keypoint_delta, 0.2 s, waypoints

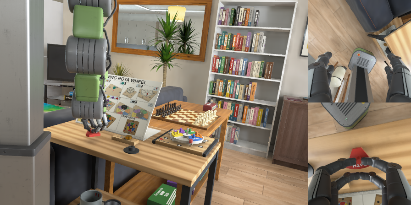R -231 380 1084, 0 100 0, -81 0 58, 6, tips 18 -13 130, 18 10 131, -18 6 129, -18 -6 129. L -629 232 1029, 0 100 0, 89 0 45, 126, tips 18 74 147, 18 -74 147, -18 -74 147, -18 74 147. Base. Camera 422, 2 20 98, 100 -9 0

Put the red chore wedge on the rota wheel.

R541486502498500509503500491t500510495i500485491m500488493r500512493 L500500500500500500500500500 B500500500
